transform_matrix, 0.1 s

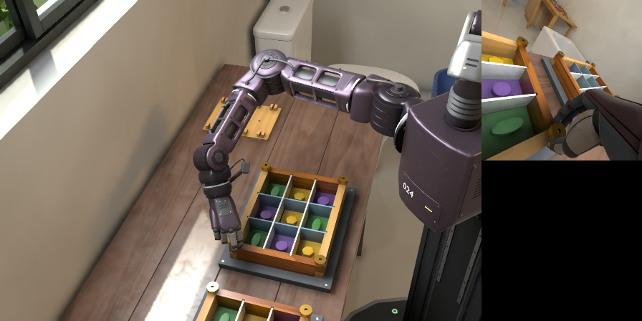R 447 -221 78, 0 1 -100, 18 98 1, 20, tips 12 23 105, 20 54 106, 5 56 106, -8 34 55, -18 33 50. Base. Camera 737 564 1076, -28 -69 -67, -89 44 -7
matrix: -0.983 0.183 -0.001 0.447 0.183 0.983 0.008 -0.221 0.003 0.007 -1.000 0.078; gripper: 0.020; thumb: 0.012 0.023 0.105; index: 0.020 0.054 0.106; middle: 0.005 0.056 0.106; ring: -0.008 0.034 0.055; little: -0.018 0.033 0.050
base: 0.000 0.000 0.000

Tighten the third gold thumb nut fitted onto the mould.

matrix: -0.983 0.184 -0.002 0.447 0.184 0.983 0.007 -0.222 0.003 0.007 -1.000 0.077; gripper: 0.003; thumb: 0.014 0.038 0.100; index: 0.019 0.047 0.103; middle: 0.004 0.047 0.102; ring: -0.008 0.034 0.053; little: -0.018 0.034 0.048
